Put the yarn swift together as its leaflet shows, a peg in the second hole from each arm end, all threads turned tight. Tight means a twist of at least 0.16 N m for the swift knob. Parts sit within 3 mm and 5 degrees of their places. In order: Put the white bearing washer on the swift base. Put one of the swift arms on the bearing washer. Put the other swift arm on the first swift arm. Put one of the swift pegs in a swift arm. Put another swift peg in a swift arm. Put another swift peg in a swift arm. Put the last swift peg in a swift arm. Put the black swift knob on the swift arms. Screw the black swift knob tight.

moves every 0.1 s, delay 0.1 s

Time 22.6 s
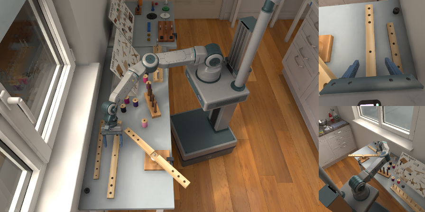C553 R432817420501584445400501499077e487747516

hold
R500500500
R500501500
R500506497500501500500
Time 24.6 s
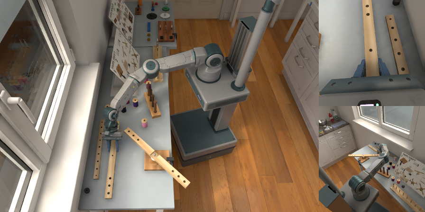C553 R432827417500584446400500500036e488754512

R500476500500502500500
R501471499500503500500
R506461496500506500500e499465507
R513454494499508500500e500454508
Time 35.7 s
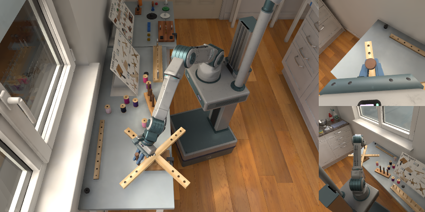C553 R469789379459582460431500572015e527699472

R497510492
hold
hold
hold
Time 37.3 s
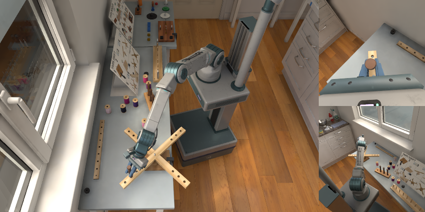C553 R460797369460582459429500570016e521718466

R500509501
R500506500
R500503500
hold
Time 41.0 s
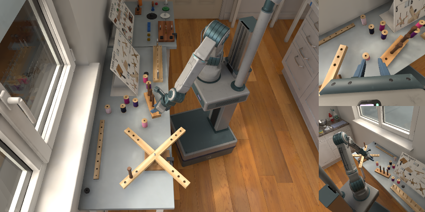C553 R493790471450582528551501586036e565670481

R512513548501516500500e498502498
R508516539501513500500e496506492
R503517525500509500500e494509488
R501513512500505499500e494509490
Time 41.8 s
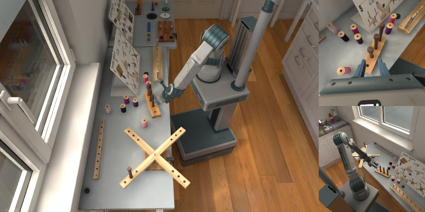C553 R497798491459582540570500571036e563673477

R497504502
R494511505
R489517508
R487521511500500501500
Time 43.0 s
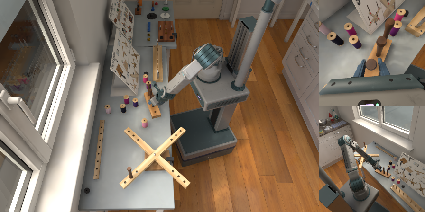C553 R488813499459582540570500571036e554689464

R500500500500500500464
hold
hold
hold
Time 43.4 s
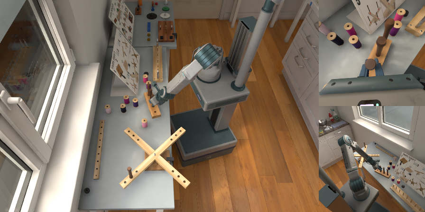C553 R488813499459582540570500571015e554689464

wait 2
R500493500
R500485500
R500481499500499500500
R499481495500498500500
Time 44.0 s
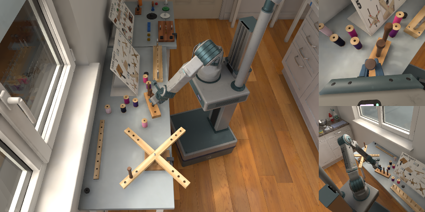C553 R488808499459582540570500572015e555684468

R497481481500495500500
R494482468500493500500
R492484457500491500500
R489485450500491500500
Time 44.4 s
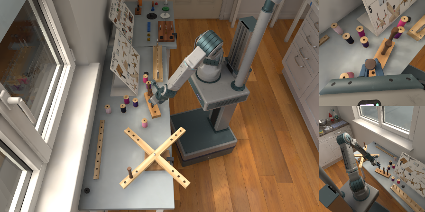C553 R485801487455582536563500578015e557677474

R488487447500490500500
R488489446500490500500
R487490446500490500500
R486491446500490500500
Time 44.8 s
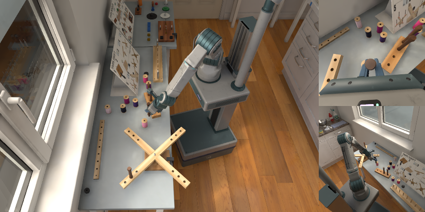C553 R480795464450582530551500586015e555678475

R485493447499490500500
R484494447499489500500
R484495449500488500500e492513490
R485495453500488500500e493513490
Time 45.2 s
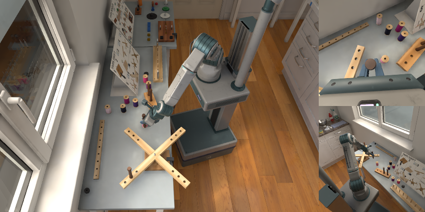C553 R473793442447582522537499593015e551683471

R490497465499489500500
R494498480499491500500
R497499492
hold
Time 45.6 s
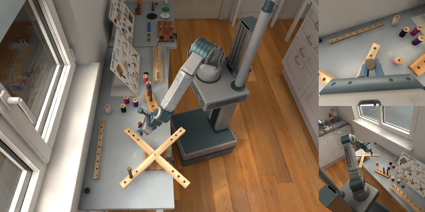C553 R470792432445582514525500597015e549685470

hold
hold
hold
hold
R493500502500500500509
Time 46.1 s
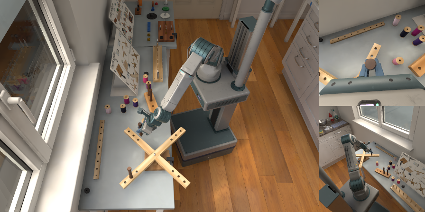C553 R470792431445582514525500597015e549685470

R486501503
R481502505
R480503505
R482503504
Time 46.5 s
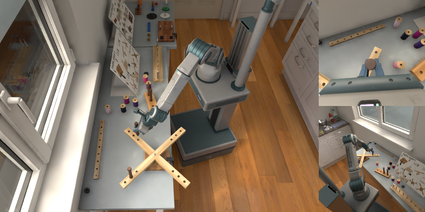C553 R463792433445582514525500597015e544687470

R486504504500500500509
R492504502
R496505502
R498506501
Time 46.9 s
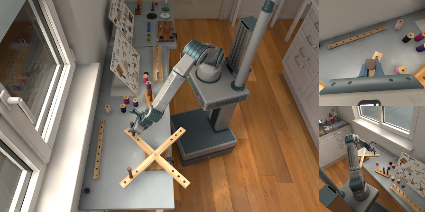C553 R459794434445582514525500597016e541689470

R499506500
R500508500
R500510500
R500510500
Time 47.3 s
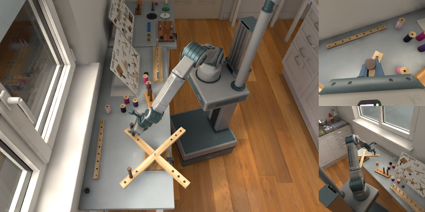C553 R459798434445582514525500597016e541691469

R500507500
hold
hold
hold
R500500500500500500520
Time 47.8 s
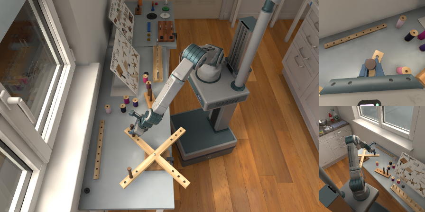C553 R459800434445582514525500597016e541692468

hold
hold
hold
R503496500
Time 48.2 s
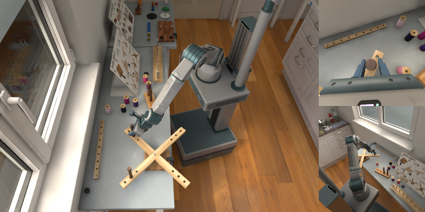C553 R459800434445582514525500597036e541692468

R509488498
R515481496
R518478496
R520476500500501500500
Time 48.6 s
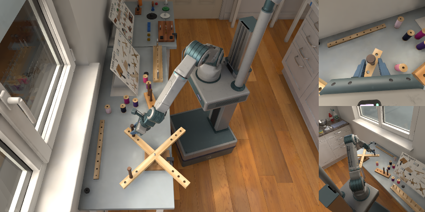C553 R464793433444582514525500597036e545687470

R522475508500503500500
R522480522500505500500
R520489539500508500500e519479514
R518497550500510500500
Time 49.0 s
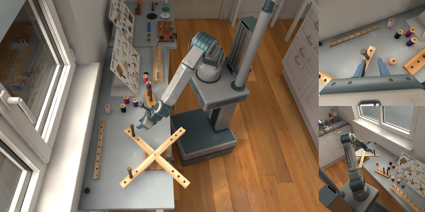C553 R473785442445582518532501595036e552678476

R517501553500511500500
R517504554501511500500
R517505554501512500500
R518505553500512500500
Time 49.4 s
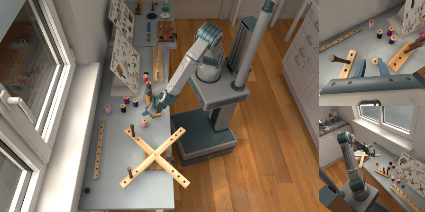C553 R481786464449582526547500589036e557672482

R518505553500513499500
R519507552501512499500
R519508552501512500500
R518511549500510500500
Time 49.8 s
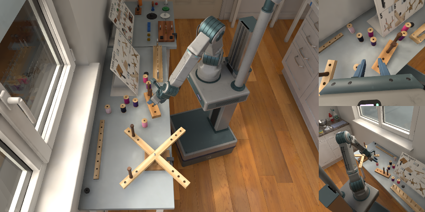C553 R489789486455582535561500579036e560668486

R516515546500509500500
R511518537501507500500e500509487
R504518523501505500500e497513481
R500514511e496512485
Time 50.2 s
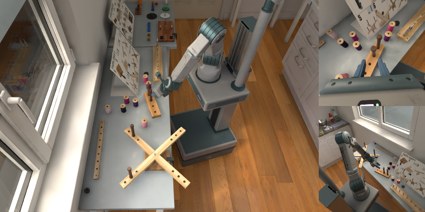C553 R494796502458582540569500572036e560671482

R499507504e497506493
Re499501499
hold
hold
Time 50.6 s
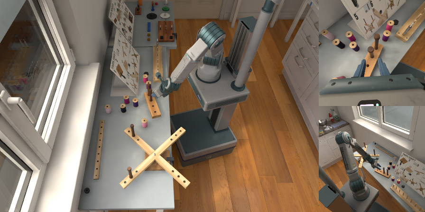C553 R493798503459582540570500572036e559672480

R496507503
R491515507500501500500
R487521510
R487522512
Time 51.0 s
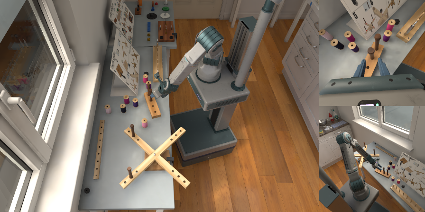C553 R490804505459582541570500571036e555678474

R488520512
R489517511
R490515509
R492512508
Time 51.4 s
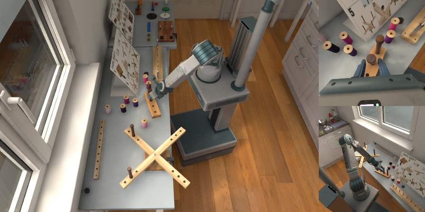C553 R486811510459582541570500571036e552689465

R495506505
hold
R500500500
R500500500500500500464
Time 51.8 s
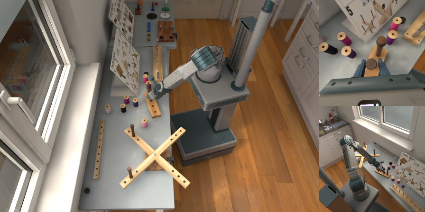C553 R484813511459582540570500571036e551692463

hold
hold
hold
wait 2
R500493500
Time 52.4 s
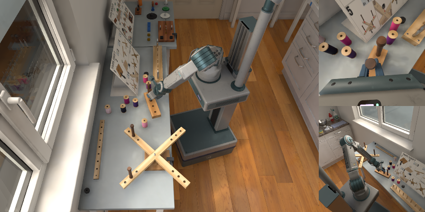C553 R484813511459582541570500571015e551692463

R500485500
R500480500
R502478498500498500500
R507475489500495500500
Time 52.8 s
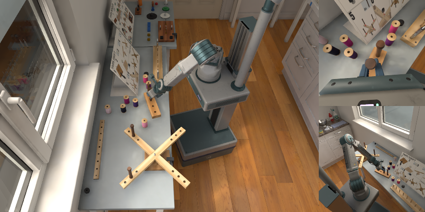C553 R484807511459582540570500571015e551682472

R515474478500491500500
R522477465500487500500
R527483458500484500500
R529487454500482500500
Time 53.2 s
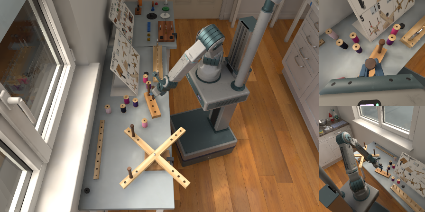C553 R491797500453582533558500581015e564671480

R530490454500482500500
R529491455500481500500e528490509
R529492456500481499500e525492509
R528492457500481499500e521492511
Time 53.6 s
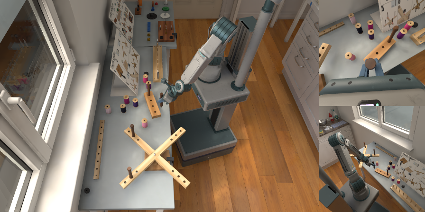C553 R504792480446582519534500594015e576666484

R528492457500481500500e517493511
R529492456500480500500
R531492455500481500500
R532492454499481500500
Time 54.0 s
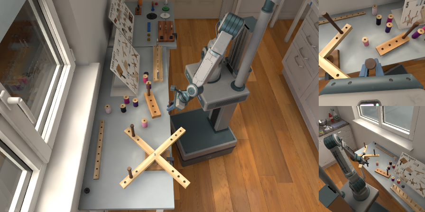C553 R516789462443582504506500600015e582664489

R532494454499482500500
R530498454500484500500
R527503458500486500500
R517510469500490500500
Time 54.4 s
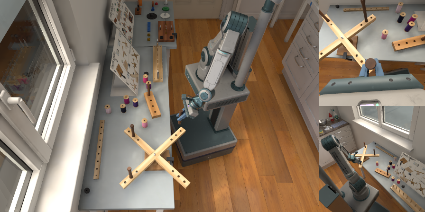C553 R529787442443582490482500598015e586665487

R506514483500493499500e511512482
R500511493e508508488
Re503503496
hold
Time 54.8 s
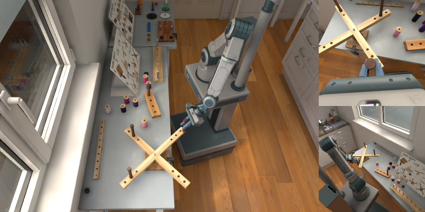C553 R532792435445582485473500596015e589668482

hold
R494500499500500501509
R487501497
R481502495
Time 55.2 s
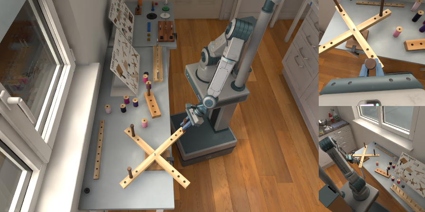C553 R530792435444582485473500596015e589669481

R480503495
R483504495
R487505496
R491505498499500500509
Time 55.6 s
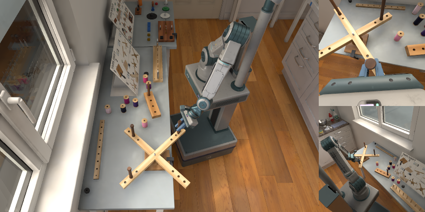C553 R523793433445582485473500596015e586671477

R495505499
R499505500
R500506500
R500509501
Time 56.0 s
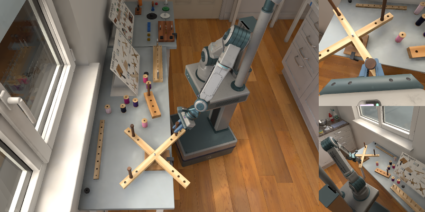C553 R521796432445582484473500596016e587674475

R500510500
R500509500
R500506500
hold
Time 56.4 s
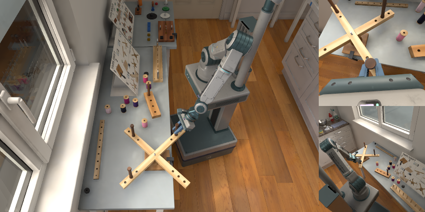C553 R521799432445582484473500596016e590677471

R500501500
hold
hold
R500500500500500500520
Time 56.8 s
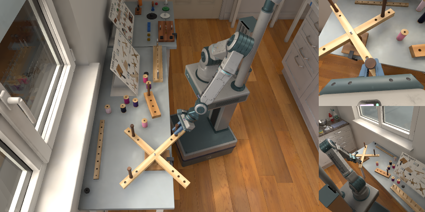C553 R521800432445582484473500596015e591677471

hold
hold
hold
R501498501
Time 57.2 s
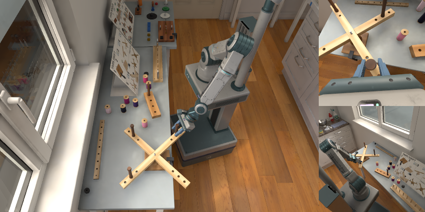C553 R521800432445582484473500596035e591678470

R506491503
R512484504
R517478505
R519476507501501500500
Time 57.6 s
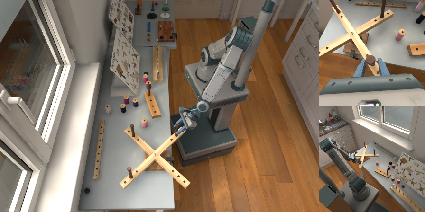C553 R525794434445582484473501596035e589671478

R516476513501507500500
R511478521500513500500
R501483531500517499500
R492488540500519500500
